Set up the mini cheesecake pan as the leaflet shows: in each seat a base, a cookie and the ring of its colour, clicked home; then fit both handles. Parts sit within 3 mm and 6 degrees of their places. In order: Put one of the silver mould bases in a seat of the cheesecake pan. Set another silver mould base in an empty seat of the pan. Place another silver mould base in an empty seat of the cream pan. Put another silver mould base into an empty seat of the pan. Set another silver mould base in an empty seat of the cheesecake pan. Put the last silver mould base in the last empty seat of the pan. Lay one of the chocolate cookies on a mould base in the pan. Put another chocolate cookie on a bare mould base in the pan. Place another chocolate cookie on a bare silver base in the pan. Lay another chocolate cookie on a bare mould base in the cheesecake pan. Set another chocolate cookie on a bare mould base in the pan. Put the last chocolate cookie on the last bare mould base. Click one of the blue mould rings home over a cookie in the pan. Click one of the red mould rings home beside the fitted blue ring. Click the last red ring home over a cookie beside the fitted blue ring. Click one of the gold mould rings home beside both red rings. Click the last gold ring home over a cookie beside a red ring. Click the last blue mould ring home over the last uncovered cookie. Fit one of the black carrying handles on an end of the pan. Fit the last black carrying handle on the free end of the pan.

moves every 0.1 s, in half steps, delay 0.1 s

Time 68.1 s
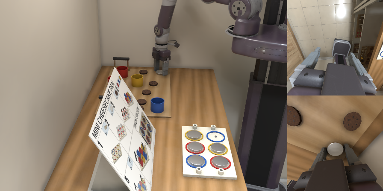C528 R524682651500600500443500582058e544560632 L666630457500600501405500532094e678519500

hold
hold
R501498498500500500494
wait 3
R503486499
R502474497
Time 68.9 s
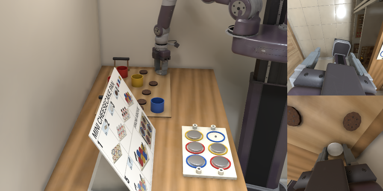C528 R524682651500600500443500582050e544560632 L666630457500600501405500532094e678519500

R504460483
R507454464
R511462436
R515478407
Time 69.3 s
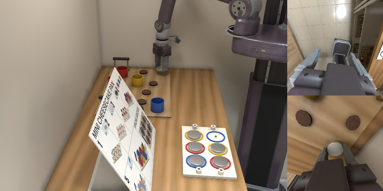C528 R525673646500600501444499583050e544553629 L666630457500600501405500532094e678519500

R517488394
R516496391
R516498391
R517500394
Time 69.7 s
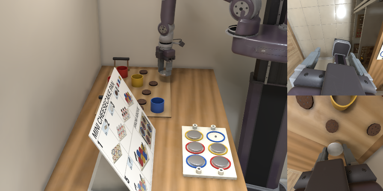C528 R528672624500600500443500582050e539546618 L666630457500600501405500532094e678519500

R518500392500500500500
R518498392
R515498393
R517498394
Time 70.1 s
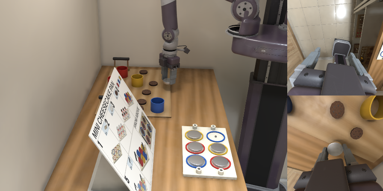C528 R531672601500600501444499583050e533545602 L666630457501600501405500532094e678519500

R520500393
R521500394
R528500396
R534498398
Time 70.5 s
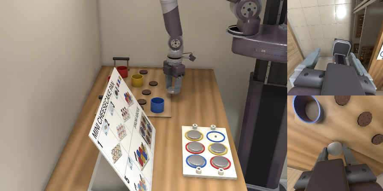C528 R534672578500600501444499583050e529545580 L666630457501600501405500532094e678519500

R541498400
R545498403
R548500402
R548500405
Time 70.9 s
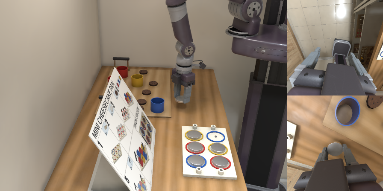C528 R542672557500600501444499583050e533546555 L666630457501600501405500532094e678519500

R548500405
R549500403
R549500403
R549498403
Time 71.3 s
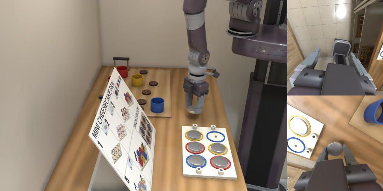C528 R552673536500600501444499583050e546546533 L666630457501600501405500532094e678519500

R548498405
R548500405
R543504409
R538508420
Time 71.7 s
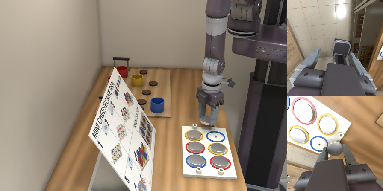C528 R563673515500600501444499583050e563545518 L666630457500600501405500532094e678519500

R530514440
R519520460
R508520481
R503514495
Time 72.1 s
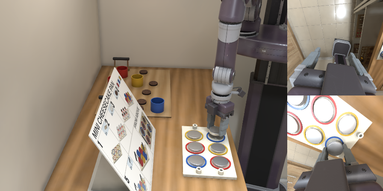C528 R568676504500600501443500582050e571549511 L666630457500600501405500532094e678519500

R500506500
hold
hold
R501498503
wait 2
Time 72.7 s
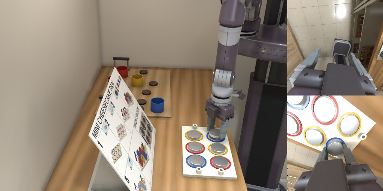C528 R568678504500600500443500582050e572551511 L666630457500600501405500532094e678519500

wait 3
R502504504
R504508505
R501510503
R496508499
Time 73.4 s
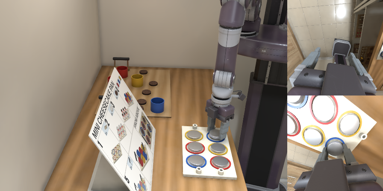C528 R568679504500600500443500582050e572552510 L666630457500600501405500532094e678519500

R498508499
R502506501
hold
hold
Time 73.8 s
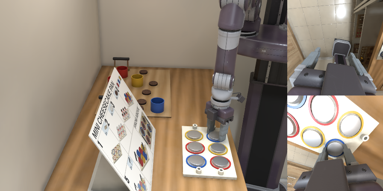C528 R568681504500600500443500582050e571554510 L666630457500600501405500532094e678519500

hold
hold
R501498503
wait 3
R500498500500502500511
hold
hold
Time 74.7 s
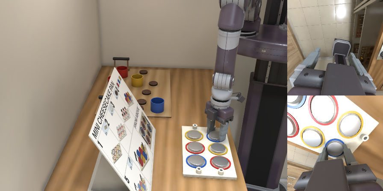C528 R568681504500600500444500583050e571554510 L666630457500600501405500532094e678519500

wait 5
R499500504
hold
hold
hold
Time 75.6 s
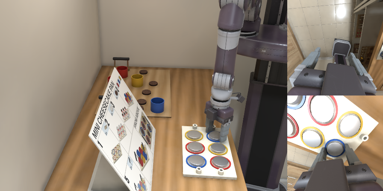C528 R568681504500600500444500583061e571554510 L666630457500600501405500532094e678519500

R502490501
R501478503
R497462505500498500500
R488450511500496500500
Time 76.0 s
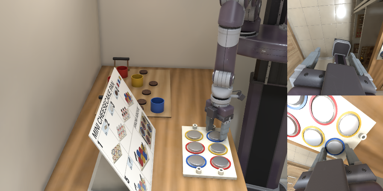C528 R568678504500600500444500583061e571552510 L666630457500600501405500532094e678519500

R465448527500494500500
R440456544500492500500
R423472555500492500500
R416488559500492500500
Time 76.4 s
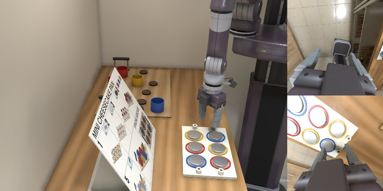C528 R559668511500600500440500580061e566543518 L667630457500600501405500532094e678519500

R414496561500492500500
R413498560500492500500
R411496559502492501500
R409496558503492499500
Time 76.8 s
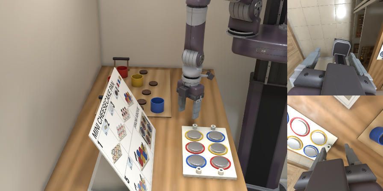C528 R541668525499600500435500576061e551541529 L666630457500600501405500532094e678519500

R409496558501492498500
R409496558500492500500
R412498562499492502500
R413498563499492502500
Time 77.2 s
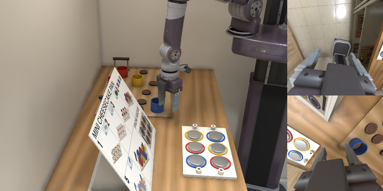C528 R523668537500600500431500572061e539542543 L666630457500600501405500532094e678519500

R415498564501492503500
R416500562502492501500
R424502558502494501500
R435504548502494501500
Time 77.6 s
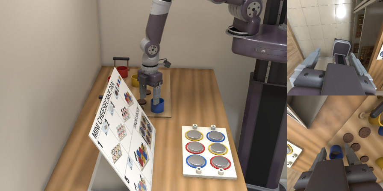C528 R505668550501600499427501568061e532546556 L666630457500600501405500532094e678519500

R451506538501496503500
R469508525501498503500
R487508513
R497506505
